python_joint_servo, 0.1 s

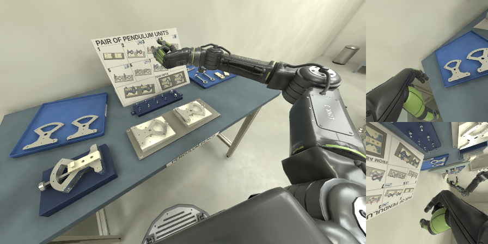R joints 99 49 -96 85 12 28 -48, 638 -107 258, 74 50 45, -25 83 -50, 9, tips 15 30 125, 15 63 125, 6 43 74, -10 40 66, -22 39 59. L joints 109 86 -75 103 80 -91 30, 420 481 180, 1 0 -100, -96 -26 0, 80, tips 15 1 124, 24 -95 125, 7 -94 125, -10 -40 66, -22 -39 60. Torso joints 289. Base. Camera 97 -25 407, 64 -22 -74, -33 -94 0
right.servo_j([1.723, 0.850, -1.684, 1.485, 0.216, 0.489, -0.837])
right.gripper.move(0.009)
right.move_thumb(0.015, 0.030, 0.125)
right.move_index(0.015, 0.063, 0.125)
right.move_middle(0.006, 0.043, 0.074)
right.move_ring(-0.010, 0.040, 0.066)
right.move_little(-0.022, 0.039, 0.059)
left.servo_j([1.899, 1.505, -1.306, 1.806, 1.392, -1.582, 0.519])
left.gripper.move(0.080)
left.move_thumb(0.015, 0.001, 0.124)
left.move_index(0.024, -0.095, 0.125)
left.move_middle(0.007, -0.094, 0.125)
left.move_ring(-0.010, -0.040, 0.066)
left.move_little(-0.022, -0.039, 0.060)
torso.move(0.289)
base.move(0.000, 0.000, 0.000)

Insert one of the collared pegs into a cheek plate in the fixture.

right.servo_j([1.740, 0.787, -1.714, 1.499, 0.468, 0.218, -0.598])
right.gripper.move(0.008)
right.move_thumb(0.015, 0.030, 0.124)
right.move_index(0.015, 0.064, 0.126)
right.move_little(-0.021, 0.039, 0.059)
left.servo_j([1.900, 1.505, -1.305, 1.806, 1.393, -1.583, 0.518])
left.move_index(0.024, -0.096, 0.125)
left.move_little(-0.021, -0.039, 0.059)
